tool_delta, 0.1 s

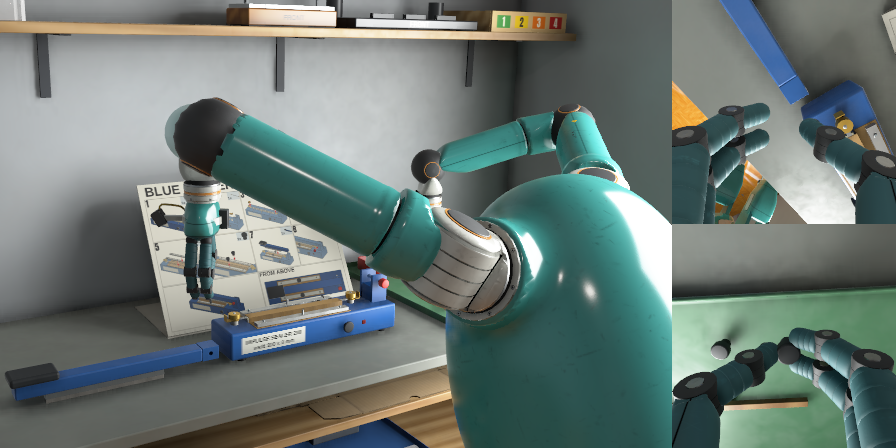R 199 514 1620, 1 100 2, -53 -1 85, 6, tips 0 -12 145, 12 12 146, -12 11 146. L -208 427 1258, 1 100 0, 7 0 100, 23, tips 0 21 145, 12 -19 147, -12 -19 147. Base. Camera 578, 1 24 97, 100 -2 0

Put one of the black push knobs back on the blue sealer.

R543498471500500500494t500524487i500481491m500482491 L500500500500500500501t500500500i500500500m500500500
